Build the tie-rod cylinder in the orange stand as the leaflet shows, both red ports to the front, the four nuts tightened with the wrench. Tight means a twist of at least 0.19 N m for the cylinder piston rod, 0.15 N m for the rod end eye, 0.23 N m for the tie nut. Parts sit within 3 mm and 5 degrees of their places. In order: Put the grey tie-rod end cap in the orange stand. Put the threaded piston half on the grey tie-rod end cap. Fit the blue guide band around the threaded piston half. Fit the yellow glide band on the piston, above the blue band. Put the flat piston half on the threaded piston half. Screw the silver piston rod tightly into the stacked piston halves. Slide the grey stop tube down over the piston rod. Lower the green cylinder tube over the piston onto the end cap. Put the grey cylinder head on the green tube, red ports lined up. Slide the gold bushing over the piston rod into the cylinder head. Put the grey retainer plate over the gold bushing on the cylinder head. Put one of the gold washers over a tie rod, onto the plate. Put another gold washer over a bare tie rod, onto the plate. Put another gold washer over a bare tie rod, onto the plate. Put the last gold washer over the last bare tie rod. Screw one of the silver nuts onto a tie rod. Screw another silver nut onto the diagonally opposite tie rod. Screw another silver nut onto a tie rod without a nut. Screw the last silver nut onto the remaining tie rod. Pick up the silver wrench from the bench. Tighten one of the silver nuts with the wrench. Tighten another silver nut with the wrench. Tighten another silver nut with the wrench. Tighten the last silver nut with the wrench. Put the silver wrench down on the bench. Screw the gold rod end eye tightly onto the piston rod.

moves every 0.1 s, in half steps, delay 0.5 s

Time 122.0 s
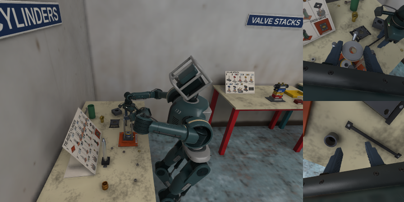C529 R457726578500600500424500565052e523682612 L461691525434553553563500578048e493634426

L500572500
L500556500
L502530499
hold
hold
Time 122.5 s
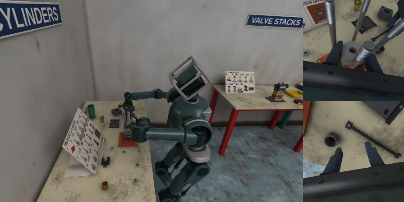C529 R457726578500600500424500565052e523682612 L461714525434553553563500578048e491652428

L500502500500502500500
L500506500501502502500
L500508500
L498506501
L500504500
hold
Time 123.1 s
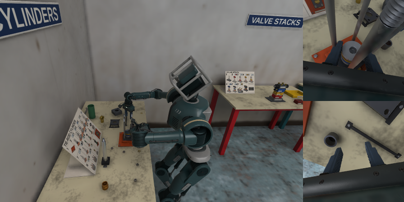C529 R457726578500600500424500565052e523682612 L461722525434553554563500577048e491658429

hold
hold
L500502500498500501510
L500502500498500501503
L500500500500500500500
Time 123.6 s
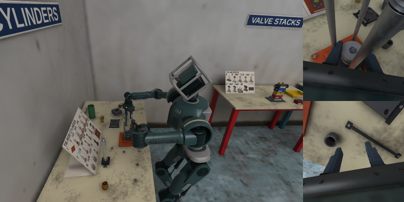C529 R457726578500600500424500565052e523682612 L461723525434552554564501577048e491659429

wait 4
L508492492
L517486484
L527478478
L533472471
L549460458
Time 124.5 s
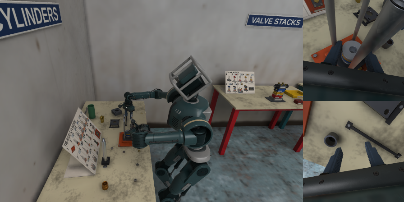C529 R457726578500600500424500565052e523682612 L461723524434552554564501577051e491659429

L558450447499496498500
L540448446495476493500
L515452448491452489500
L492456451491436484500
L477458451491428480500e496474543
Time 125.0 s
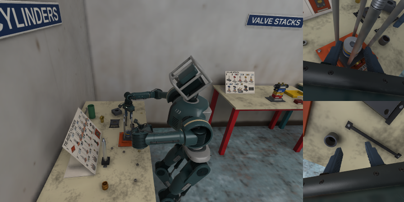C529 R457726578500600500424500565052e523682612 L468718519434552554564501577051e492654422

L470456454493426479500
L471456458497424477500
L471458458501424476500e501484532
L472458460503424477500e506450530
L473458461505424481500e513422531
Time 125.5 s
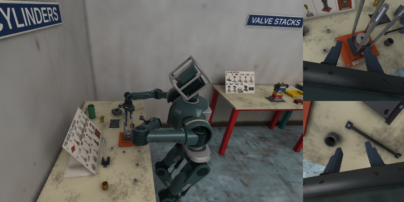C529 R457726578500600500424500565052e523682612 L475705505425560530537500593051e492647423

L472458464509426481500e519420525
L472460464514426481500e520434516
L472462464515426485500e512464508
L471466467516426487500e509476507
L467470468520426490500e505484502
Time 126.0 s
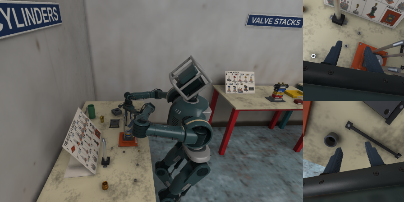C529 R457726578500600500424500565052e523682612 L467694493439576478467501595051e492640431

L465472469521426493500e500498496
L462478466522426495500e494510492
L458484468521426498500
L458486468520428502500
L456492467522428506500
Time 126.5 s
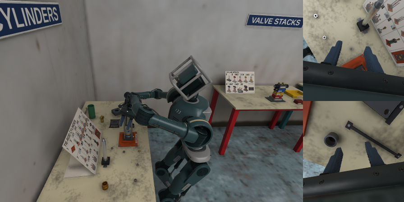C529 R457726578500600500424500565052e523682612 L458682482480589458410501544051e496624436

L451498466520426507500
L449504467519426509500e499510481
L450508469517428515500
L450510469514428518500
L453520470511432517500
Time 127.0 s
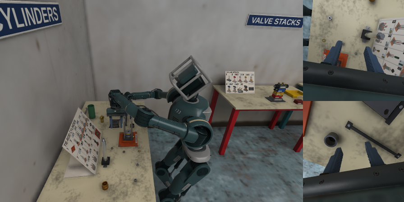C529 R457726578500600500424500565052e523682612 L448677473507596474403500474051e495628431

L468532481509450511500
L486538493505472507500
L495526498502488504500
hold
hold
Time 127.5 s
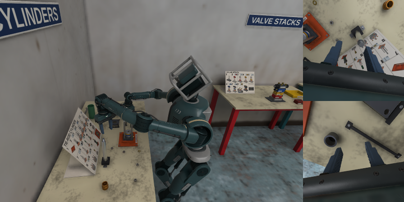C529 R457726578500600500424500565052e523682612 L434679464505600497443500418051e494631425

hold
L500518500498502501496
L500538500
L500554500498502501496
L500562500
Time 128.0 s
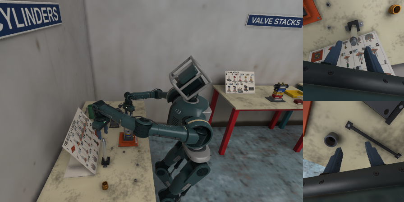C529 R457726578500600500424500565052e523682612 L431685462501600501460501408051e494634422

L500566500
L500562500
L500548500
L500532500
L500516500
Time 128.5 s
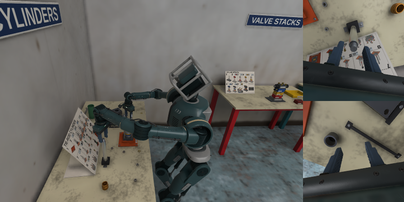C529 R457726578500600500424500565052e523682612 L431696462500600499459499409044e493639421

hold
hold
L502500499500500500491
hold
hold
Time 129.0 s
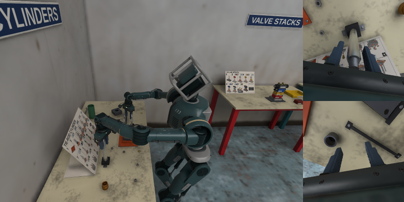C529 R457726578500600500424500565052e523682612 L431707462500600499459499409044e492645420

L499498503500500500491
hold
L500500500500500500491
hold
L500500500500500500491
hold
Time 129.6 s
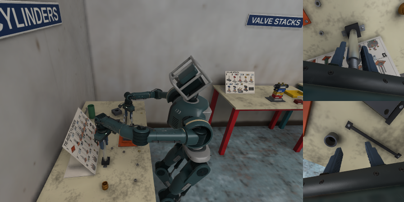C529 R457726578500600500424500565052e523682612 L431707462500600499459499409035e492645420

hold
L500480500
L500458500e504472500
L500440500501496502500
L506432500501490502500
L524432496500470500500
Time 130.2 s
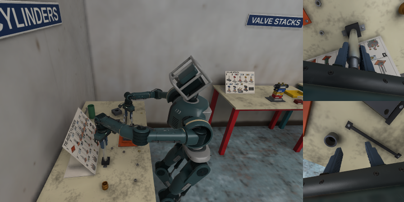C529 R457726578500600500424500565052e523682612 L431707462500600500459500409025e492645420

L542432496500450500500
L555436492500440500500e524450455
L562440492500438500500e528450453
L559448490498444501500e525460461
L549458492498456501500e523468471
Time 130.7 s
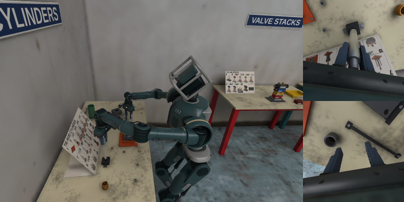C529 R457726578500600500424500565052e523682612 L432695462500600500465500406025e494637418

L527474497500474500500e513482484
Le505492496
L500498500
hold
hold
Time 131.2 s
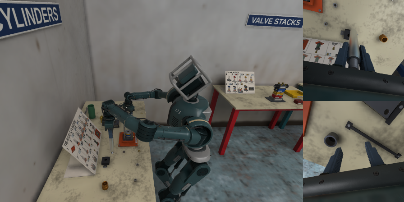C529 R457726578500600500424500565052e523682612 L447680460499600499517499401025e501626407

B498497500
B496491500
B494485501
B491480501
L501494502 B489475501
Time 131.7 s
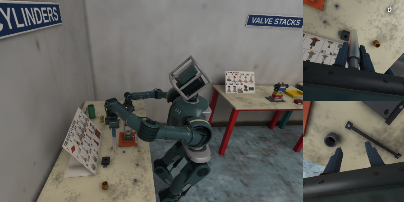C529 R457726578500600500424500565052e523682612 L449679460500600499524499403025e501625406

B487471501
B486468501
B485466501
B485465502
B485466502
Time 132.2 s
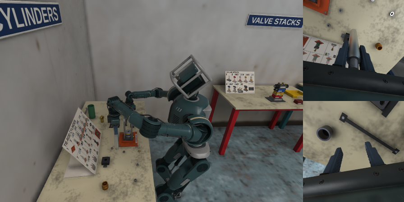C529 R459726585500600500424500565052e525682618 L451679467500600499525499403025e503626412

B485467501
B486469501
B488473501
B490477501
B492482501
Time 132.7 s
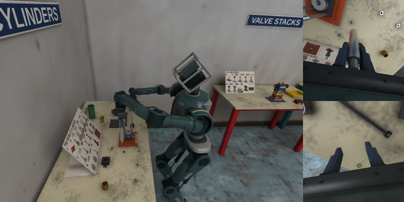C529 R465726605500600500424500564052e531682640 L458679488500600499525499403025e511625434

B494488501
B497494500
hold
hold
hold
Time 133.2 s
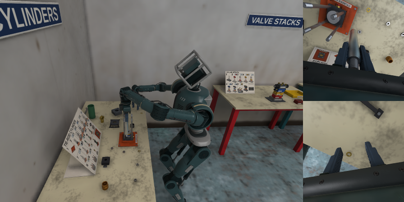C529 R470726619500600500423500564052e535682653 L463679501500600499525499403025e516625447

hold
hold
R502496464490500508500 L503510501
R505492424479500517500 L507524501
R507490404474500522500 L507518501
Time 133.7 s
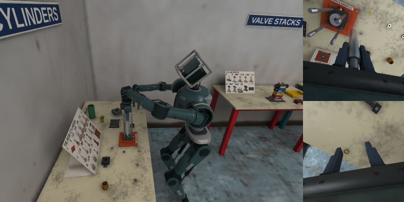C529 R470726621500600500423500564052e536682656 L464679503500600499525499403025e517625450

R508490395471500523500
R508488390470500526500
R509486392470500526500
R509486392470498526500
R507486393471498523500
R507484393471500523500
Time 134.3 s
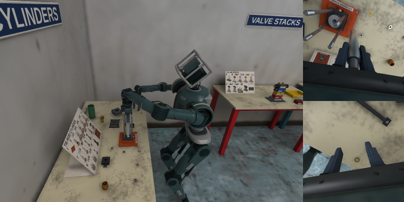C529 R471725605487598485423500564052e539685656 L465683503500600499526499403025e517627449

R509484392470500526500
R509486392470500526500
R505486394470500526500
R500490396470500526500
R495498400473500522500
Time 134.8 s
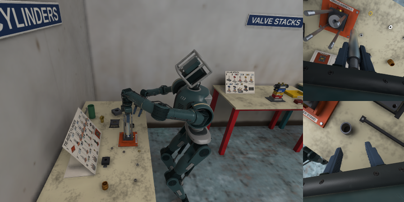C529 R474722578468587462423499564052e541692653 L465683504500600499526499403025e517627449

R480516417482500514500
R467532436492500508500
R462538451497500503500
R467534462
R480520478
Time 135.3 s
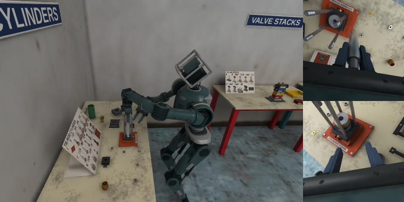C529 R475718545449560439423499564052e543711637 L465683504500600499525499403025e516627449

hold
hold
hold
hold
R494506496 L497496525
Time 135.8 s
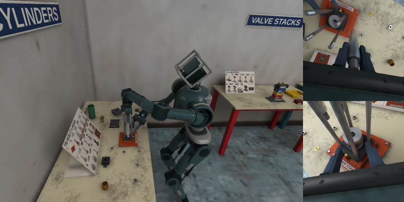C529 R467726530446553435423500564052e540716625 L465683504500600499525499403025e517627449

R488510492497498499500 L497496549
R487512490 L495498565
R489512489 L494498563
R490510487 L496498558e487498551
R489508485 L496498552e491498545
R490510487 L497502534e495502528
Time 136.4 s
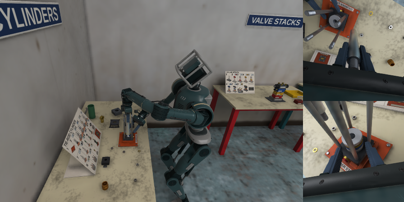C529 R466727528446553435423500564052e539717623 L464683507500600499525499403025e515627454

R490512487 L500508515e498506510
R490512487 Le500502500
L497500499502500499500
hold
hold
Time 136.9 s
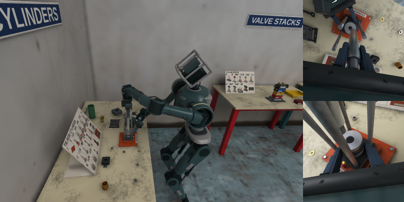C529 R462730525446552434423500563052e538717619 L463684523500600499525499403025e511628466

L497498497
hold
L496498495
L493500494
hold
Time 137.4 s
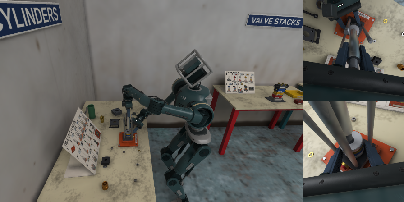C529 R462730525444552435424499565052e538718619 L463685524500600500526500403025e511629466

hold
hold
hold
R493512488501496497491
hold
hold
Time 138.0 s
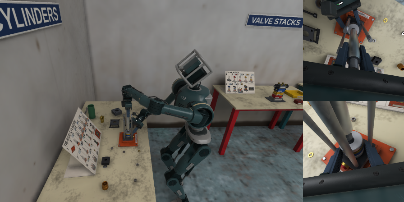C529 R462730525444552435424499565052e538718618 L463686524500600500526500403025e511629466

R498512496500496496500
R502512499500498496491
hold
L499496498
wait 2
L500500500
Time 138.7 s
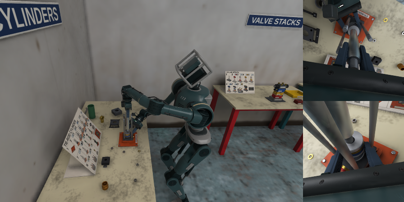C529 R461730524445551434423500564048e537718618 L462686523500600500526500403025e511629466

L500504500
L500506500
L500506500
L502508499
L502512499
L502518499
L500524500
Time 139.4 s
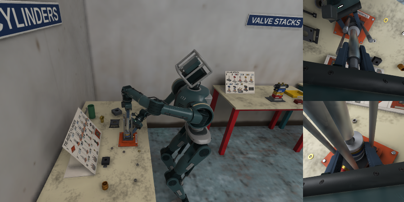C529 R461730524445551434423500564048e537718618 L462687523500600500526500403025e511630466

L500526500
hold
hold
L500514500
L498500501
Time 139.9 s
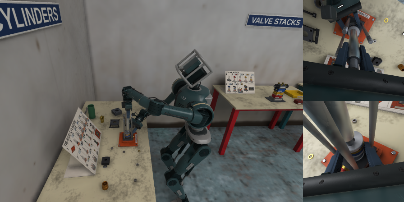C529 R461730524445551434423500564048e537718618 L463687523499600500526500403025e510630465

L498486501e503490503
L500476500e505484502
L500476500e504486500
L498488501e503494501
L497494499e501498502
Le500498500
hold
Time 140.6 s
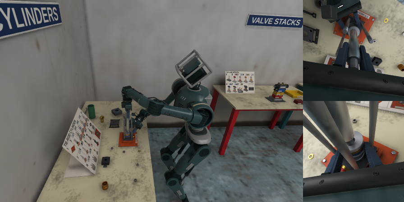C529 R461730524445551434423500564048e537718618 L462686523500600500526500403025e511629466

hold
hold
hold
L501496502
L503494503
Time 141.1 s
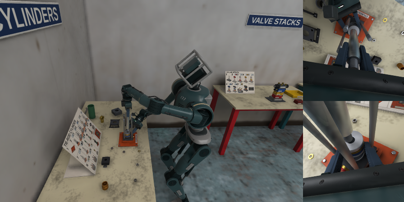C529 R461730524445551434423500564048e537718618 L462684523500600500526500403025e511629466

hold
hold
hold
L494500496
L491502493
L491504493
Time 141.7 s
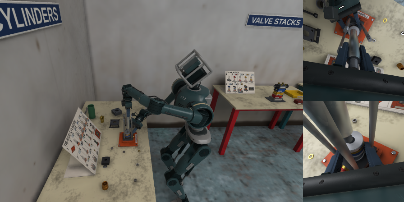C529 R461730524445551434423500564048e537718618 L463684524500600500526500403025e511628466

L493504494501500502500
L497506497
L499506498
L500506500
L500506500
L500506500
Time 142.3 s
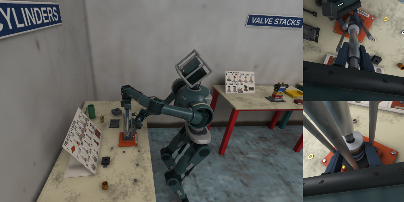C529 R461730524445551434423500564048e537718618 L461686522499600500526500403025e511630465

L500508500
L501510502
L503512503
hold
hold
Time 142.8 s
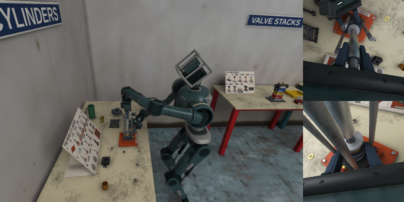C529 R461730524445551434423500564048e537718618 L461688522499600500526500403025e510631465

L501500502502546499504e499504498
L501500502502592499500
L503500501502608499500e499512492
L503500501504610498500
L501500502504610498500e500510494
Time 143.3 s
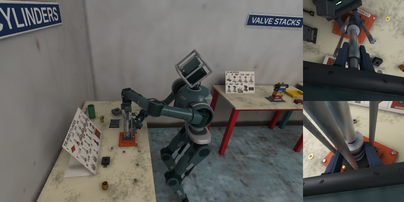C529 R461730524445551434423500563048e537718618 L461691522499600499526500403025e510632465

L502500504504610498500
L502500506504612500500
L503500503504612500500e497512493
L503500503504610498500
L502500504504610498500e498510496
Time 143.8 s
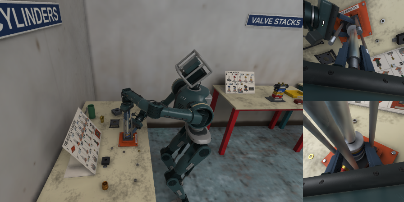C529 R461730524445551434423500564048e537718618 L461691522499600500437499423025e510635464

L502500504504610498500
L503500503504610498500e498510496
L503500503504610498500
L503500503503612497500e498510501
L502500504501612497500
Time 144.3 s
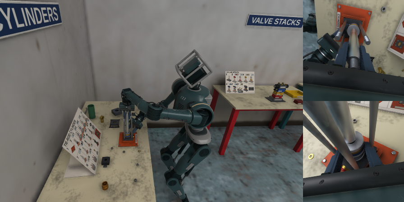C529 R461730524445551434423500564048e537718618 L461691522498600500400498505025e509637463

L503500503502610499500e498506501
L503500503504610498500
L502500504504610498500
L502500504504610498500e498506501
L502500504504604498500
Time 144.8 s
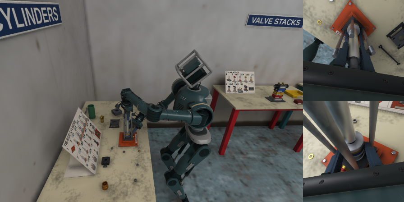C529 R461730524445551434423500563048e537718618 L461691522500600500463500593025e509640464

L504500505504566498500
hold
hold
hold
L502504504504502498510
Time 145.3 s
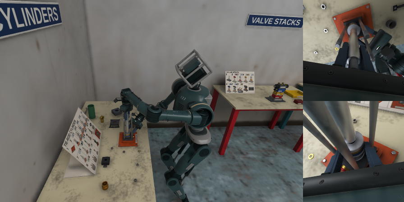C529 R461730524445551434423500564048e537718618 L461691522500600499559500581025e508641464

L502504504504502498506
hold
hold
L500502500501474497500
L500502500501430497500e499494503
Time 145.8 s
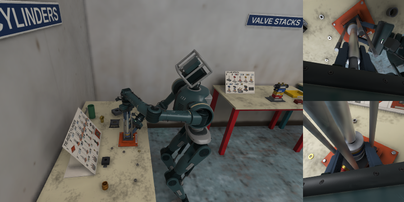C529 R461730524445551434423500564048e537718618 L461691522500600500567501575029e508642464

L498502501499402498500
L498500501500394500500
L498500501500392500500e500492500
L499502498499390498500
L499500498499390498500e502490499
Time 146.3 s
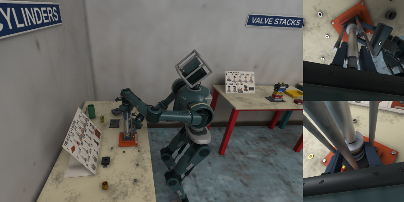C529 R461730524445551434423500563048e537718618 L461692522501600501546499589031e508642464

L499500498499390498500
L499500498499392498500
L499502498500392500500e500490500
L500502500500390500500
L500500500499390498500
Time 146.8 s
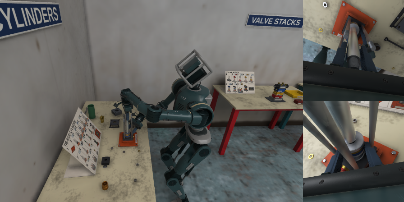C529 R461730524445551434423500563048e537718618 L461692522500600502457499590031e508641464

L499500498499392498500e502488504
L499500498499390498500
L501500502499390498500
L501502502500392500500e502486504
L500502500500392500500
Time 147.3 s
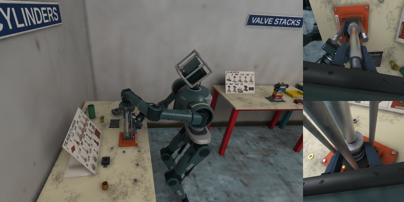C529 R461730524445551434423500563048e537718618 L461692522499600502400499509031e509638463

L500500500499390498500
L498500501499390498500e504486505
L500500500500392500500
L500500500500392500500
L498502501502390499500e502486506
